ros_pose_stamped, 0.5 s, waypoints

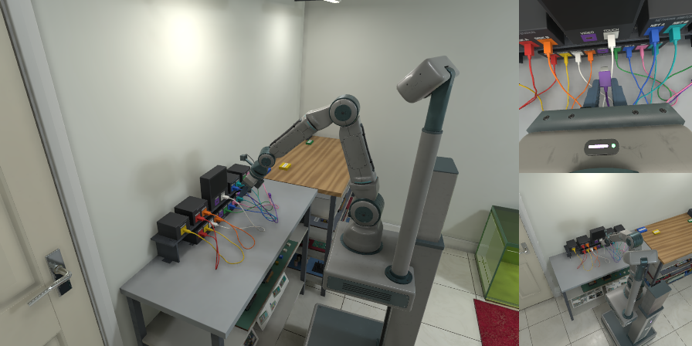R 579 -11 181, 52 -4 -85, -8 -100 0, 20. Base. Camera 70 1116 848, 33 -85 -42, -93 -36 0
pose: {position: {x: 0.5788, y: -0.0110, z: 0.1805}, orientation: {x: 0.962, y: -0.037, z: 0.270, w: 0.010}}
gripper: {position: 0.0197}
base: {forward: 0.0000, left: 0.0000, turn_left: 0.000}

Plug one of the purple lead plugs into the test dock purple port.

pose: {position: {x: 0.6090, y: 0.0220, z: 0.0905}, orientation: {x: 0.954, y: -0.036, z: 0.298, w: 0.008}}
gripper: {position: 0.0000}
